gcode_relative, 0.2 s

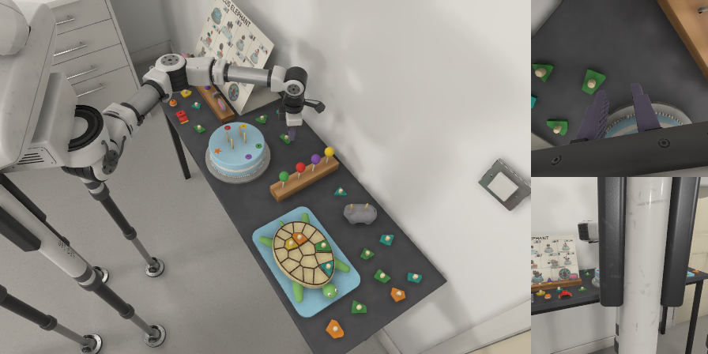R 785 209 874, 0 -1 -100, -9 -100 1, 29. Base. Camera 567 -597 1828, 9 56 -83, 99 -16 0

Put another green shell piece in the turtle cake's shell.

G91 G1 X-0.8 Y30.1 Z-26.4 A0.2 B-0.4 C-0.9 S28.8
